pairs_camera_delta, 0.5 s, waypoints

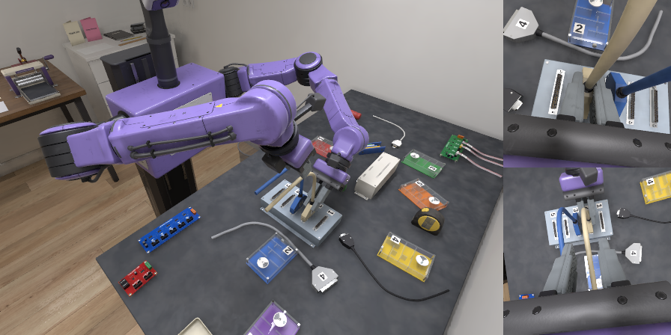R 97 -2 575, 37 37 85, 72 46 -52, 30. L 169 105 769, -49 86 10, -72 -47 52, 14. Base. Camera 681, -1 -74 -67

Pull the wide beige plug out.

R: position x=+3 y=+5 z=+12 rotation rx=+0.3 ry=+0.7 rz=+0.0 | L: position x=+1 y=-8 z=-6 rotation rx=+0.6 ry=+1.0 rz=-1.2 grip=-14 | base forward=+0 left=+0 turn_left=+0.0
